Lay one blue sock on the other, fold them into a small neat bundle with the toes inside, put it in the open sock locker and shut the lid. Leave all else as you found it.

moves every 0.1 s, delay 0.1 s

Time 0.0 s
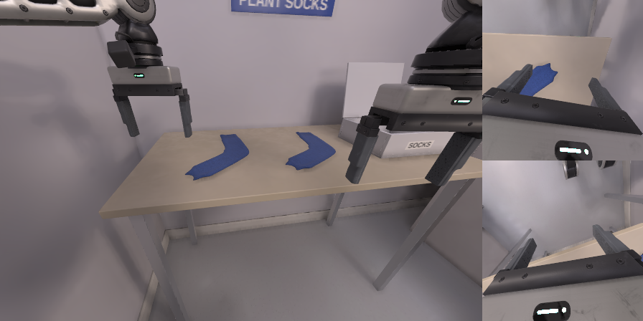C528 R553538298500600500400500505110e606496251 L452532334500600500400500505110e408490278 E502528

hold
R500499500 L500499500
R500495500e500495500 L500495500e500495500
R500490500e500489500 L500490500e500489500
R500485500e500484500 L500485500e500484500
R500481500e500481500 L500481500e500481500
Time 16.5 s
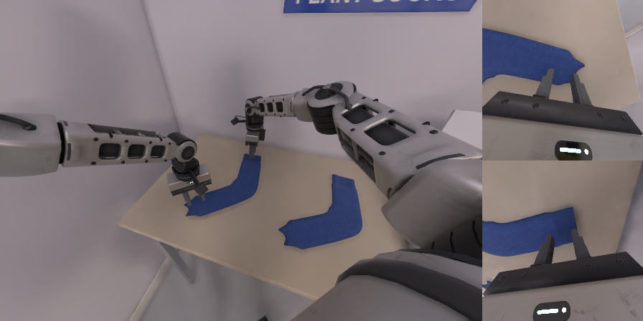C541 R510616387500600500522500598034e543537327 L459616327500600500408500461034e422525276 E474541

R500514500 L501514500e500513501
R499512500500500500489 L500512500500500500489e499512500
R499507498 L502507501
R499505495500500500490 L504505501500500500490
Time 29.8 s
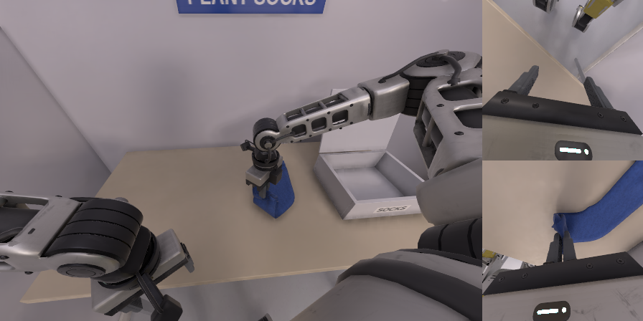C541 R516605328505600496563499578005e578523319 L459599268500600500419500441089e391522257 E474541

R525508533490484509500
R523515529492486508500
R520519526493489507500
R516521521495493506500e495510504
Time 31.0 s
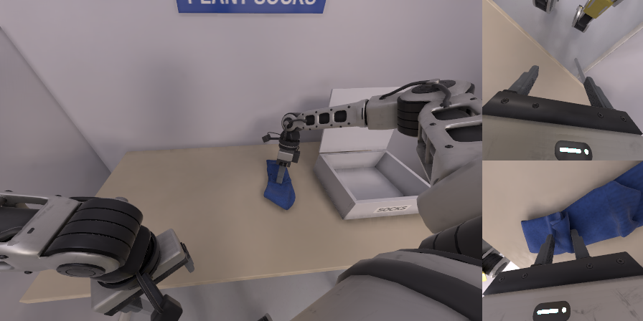C541 R534615352489596473536529588033e582532317 L459599268500600500419500441089e391522257 E474541

R503483531504494500508
R501489541508488499500
R500494547512482498505
R500497546513480497500
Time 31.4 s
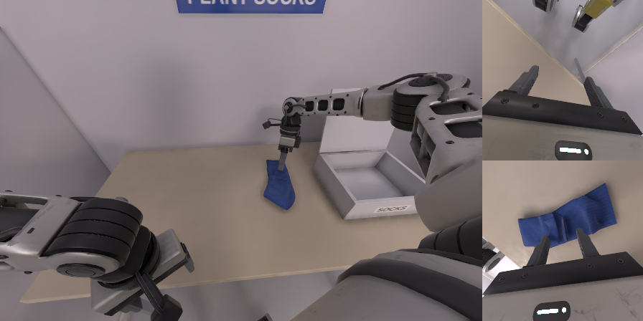C541 R535608364492597478527524593052e578530320 L459599268500600500419500441089e391522257 E474541

R499498541512482497500
R498500530509486498500
R499501519506491498500
R500500510503496499500
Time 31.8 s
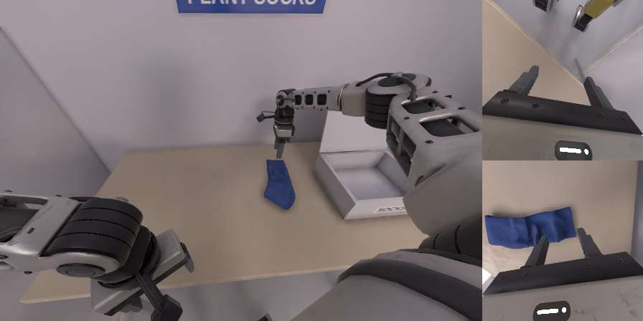C541 R535607381499600492503508600057e568531324 L459599268500600500419500441089e391522257 E474541

hold
hold
hold
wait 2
R501510493499500500500
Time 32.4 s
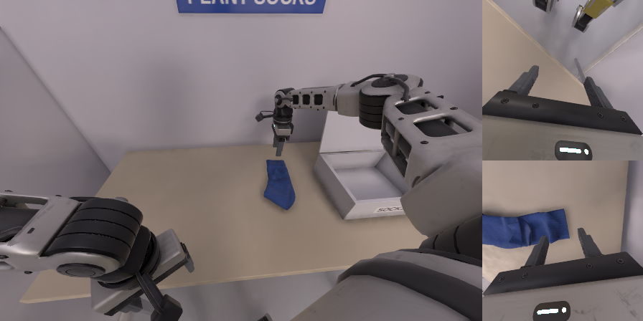C541 R535607383500600495499505600057e566532324 L459599268500600500419500441089e391522257 E474541

R502521486498500500500
R502529488e502509500
R501530495e495511502
R500526499
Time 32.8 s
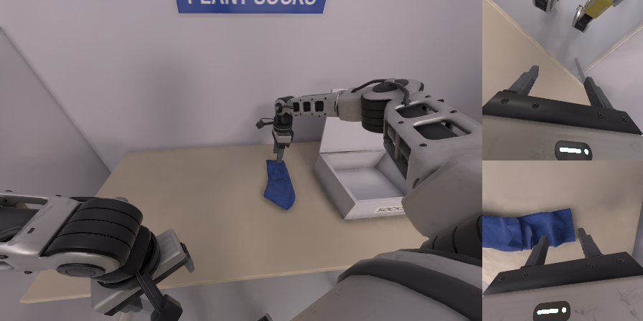C541 R536614379500600493499507600057e568534324 L459599268500600500419500441089e391522257 E474541

R500519499500499500486
R500509497499500500500
R500503493498500500481
R501503492497500500500
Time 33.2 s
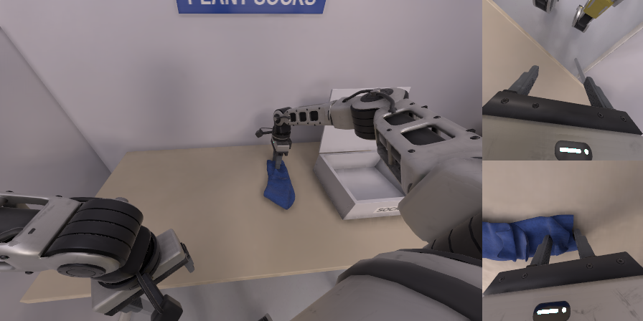C541 R536622378500600492499508600030e566538325 L459599268500600500419500441089e391522258 E474541

R501503491496500500485
R501503490493500500500
R501503491491500499493
R500502492493500499493
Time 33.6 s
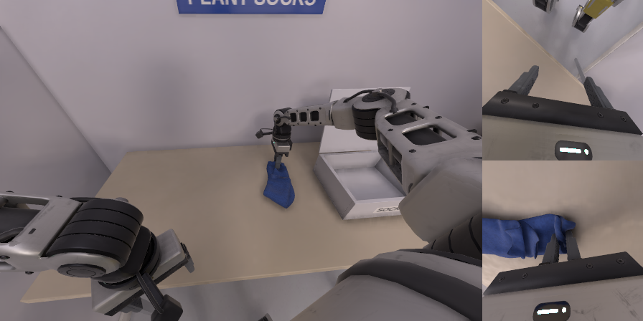C541 R536622375500599486499514599014e566538325 L459599268500600500419500441089e391522258 E474541

R501503493
R501502495
hold
hold
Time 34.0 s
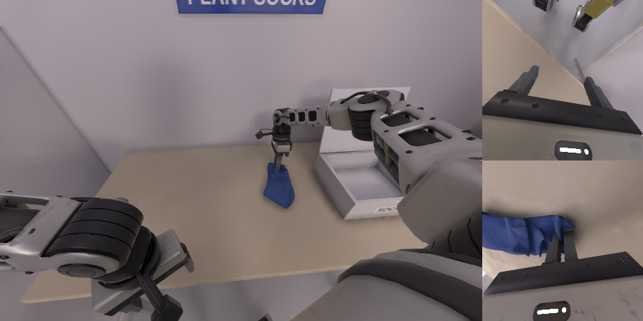C541 R536622373500598480499520598008e565539325 L459599268500600500419500441089e391522257 E474541

hold
hold
R500492494502502499500
R499481488505503498500
R498473482509505497500
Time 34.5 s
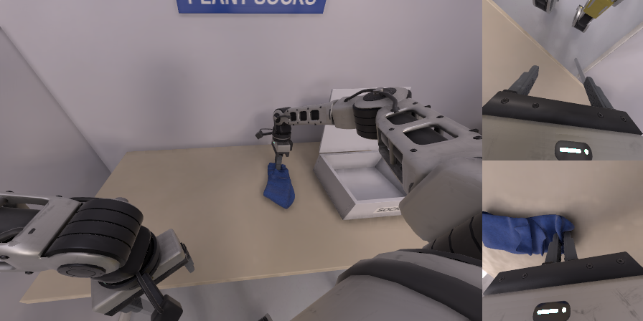C541 R535618370502599484501516599007e570535323 L459599267500600500419500441089e391522257 E474541

R497472476512508496500
R495476469515510496500
R495482464517511495500e531489482
R495489462519512496500
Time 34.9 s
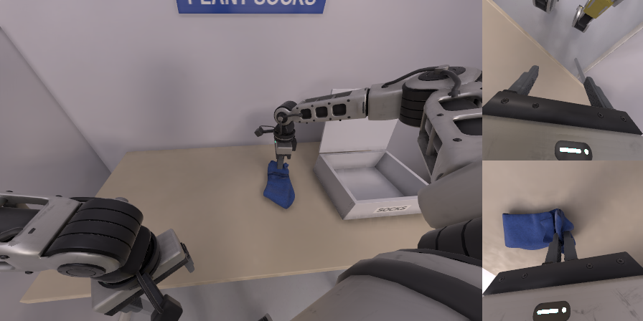C541 R534609360506600502513498599007e581527318 L459599268500600500419500441089e391522257 E474541

R495496462519513497500
R495504463518512498500e509509494
R495510467517510498500e502513500
R495513472514507498500
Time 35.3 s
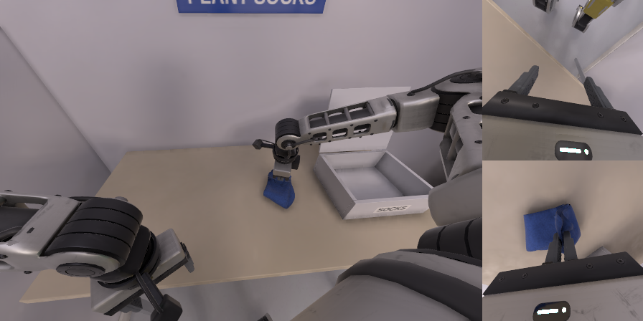C541 R532608344514595527529470591007e589527313 L459599268500600500419500441089e391522257 E474541

R495513476512504499500
R497513480510503499500
R498512484506502500516
R497508486495501502500
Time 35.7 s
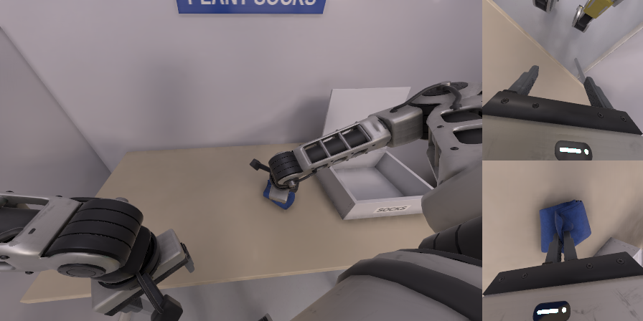C541 R530614335518589542533454583007e586532315 L459599268500600500419500441089e391522257 E474541

R495504486485500506527
R494502483477500509500
R493502480474500510506
R490502478479500509500
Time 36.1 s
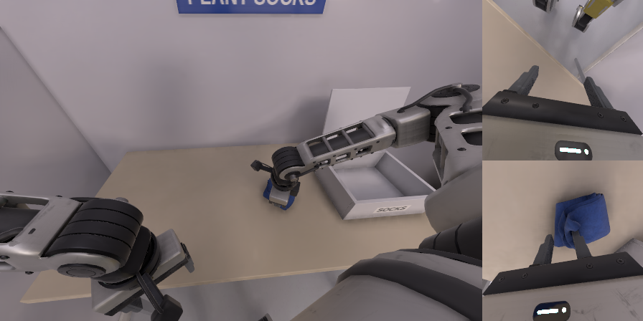C541 R528616328509598520537478590043e588533314 L459599268500600500419500441089e391522257 E474541

R490502477486499506505
R492499479491498503500
R494493484495496502510
R497482492498488501500
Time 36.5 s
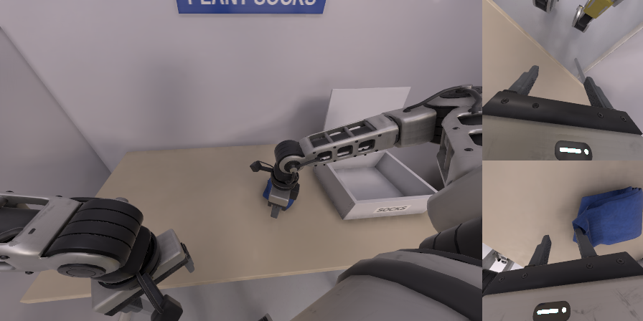C541 R524615319501600500536499593058e590533312 L459599268500600500419500441089e391522257 E474541

R499474498500480500514e505487496
R502478504500471500500
R504486508500464500512
R506492514500461500500
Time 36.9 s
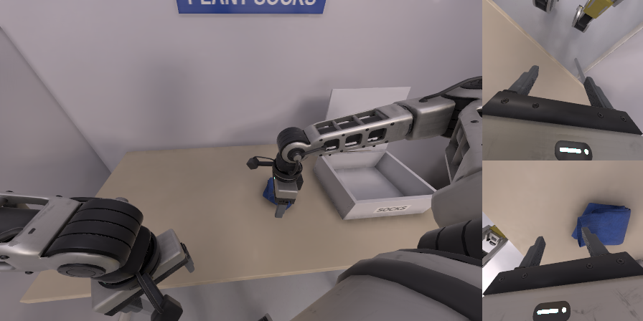C541 R525606319500600500495500600084e593529310 L459599268500600500419500441089e391522257 E474541

R507494517500460500511
R509495520500460499500
R510496521500461499509
R511498523500461500500e503497497
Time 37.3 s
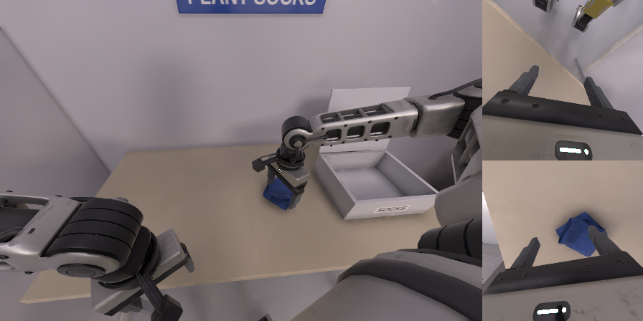C541 R527604326500600500447501585104e594529309 L459599268500600500419500441089e391522257 E474541

R511499523500462500505
R509499519501469500500
R507500514500477500500
R505500510500484500500
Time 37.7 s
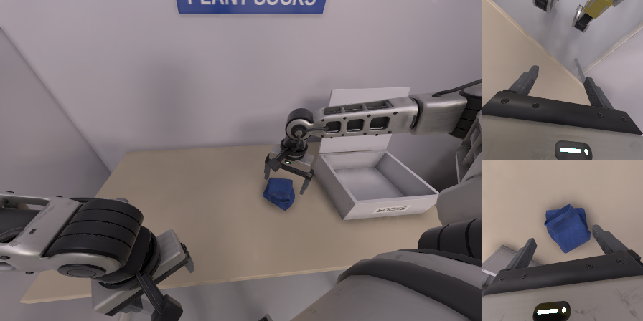C541 R532603334500600500413500549109e595529307 L459599268500600500419500441089e391522257 E474541

R503500507500490500500
R501500503501495500500
hold
R500500500500500500500
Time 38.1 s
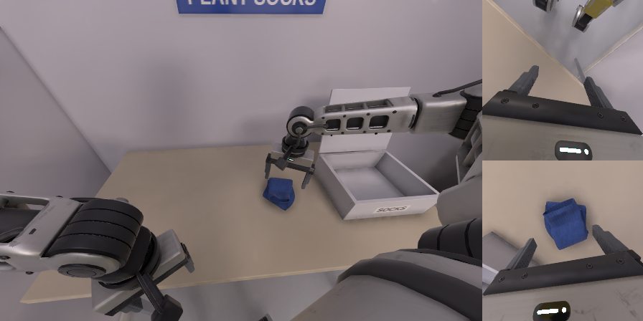C541 R533603337500600500407500537109e596529307 L459599268500600500419500441089e391522257 E474541

hold
hold
hold
R499512504
R498524508
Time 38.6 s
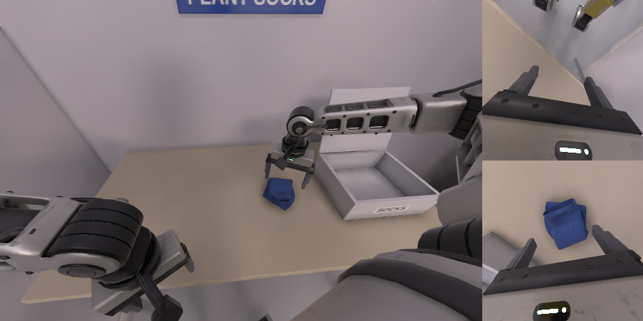C541 R533604337500600500407500538109e595529308 L459599268500600500419500441089e391522257 E474541

R498533507
R499536504
R500531502e491506507
R500522501500500500474e492502506
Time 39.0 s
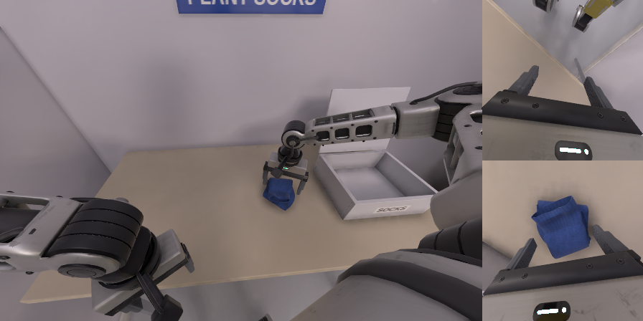C541 R532616340500600500407500538109e591532311 L459599268500600500419500441089e391522257 E474541

R500511501e497502503
R500503501500500500461e500501500
R501500501
R501500501500500500490
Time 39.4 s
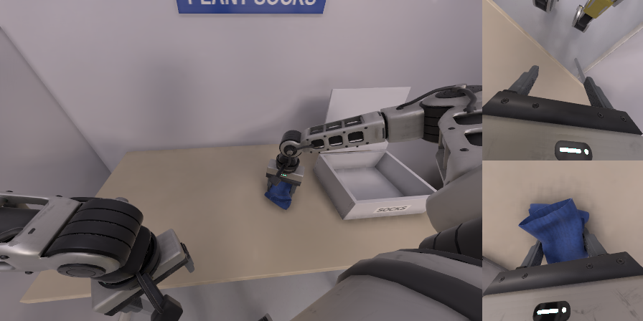C541 R532622340500600500407501538055e589533313 L459599268500600500419500441089e391522257 E474541

R501500501500500500490
R500500501501500500490
R500501502501500500490
R500501501500500500490
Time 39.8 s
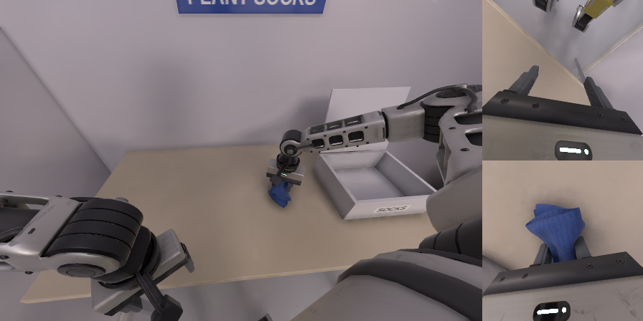C541 R532622341501600500407500538035e589533313 L459599268500600500419500441089e391522257 E474541

R501501501499500500490
R500499500500500500490
R501490500500500500490
R501480500500500500490
